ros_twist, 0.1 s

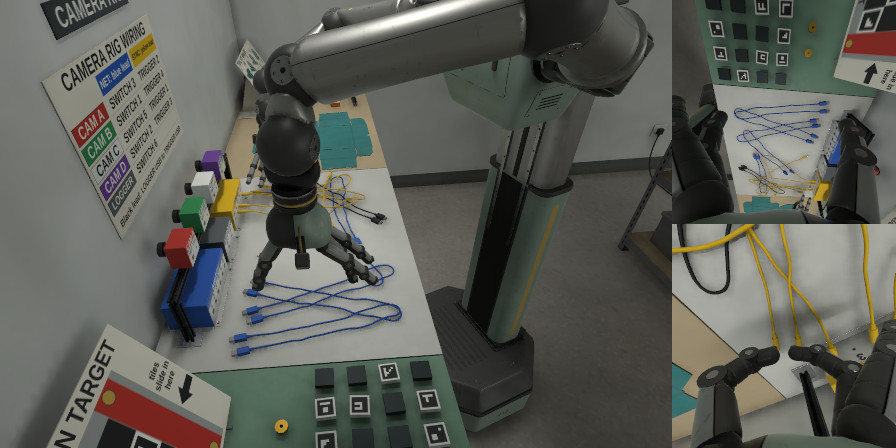R 532 -504 76, 12 0 -99, 69 72 8, 8, tips 0 -14 129, 23 102 129, 0 12 130, -23 103 129. L 645 279 335, 1 0 -100, 94 -33 1, 126, tips 0 76 145, 23 -102 129, 0 -74 147, -23 -102 129. Base. Camera 748 715 791, -27 -74 -62, -92 38 -5

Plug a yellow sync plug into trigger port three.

right_twist: {linear: {x: 0.107, y: 0.006, z: -0.040}, angular: {x: -0.02, y: 0.04, z: 0.51}}
right_gripper: {position: 0.008}
right_thumb: {thumb_x: 0.000, thumb_y: 0.000, thumb_z: 0.000}
right_index: {index_x: 0.000, index_y: 0.000, index_z: 0.000}
right_middle: {middle_x: 0.000, middle_y: 0.000, middle_z: 0.000}
right_ring: {ring_x: 0.000, ring_y: 0.000, ring_z: 0.000}
left_twist: {linear: {x: 0.000, y: 0.000, z: 0.000}, angular: {x: 0.00, y: 0.00, z: 0.00}}
left_gripper: {position: 0.126}
left_thumb: {thumb_x: 0.000, thumb_y: 0.000, thumb_z: 0.000}
left_index: {index_x: 0.000, index_y: 0.000, index_z: 0.000}
left_middle: {middle_x: 0.000, middle_y: 0.000, middle_z: 0.000}
left_ring: {ring_x: 0.000, ring_y: 0.000, ring_z: 0.000}
cmd_vel: {linear: {x: 0.000, y: 0.000}, angular: {z: 0.00}}
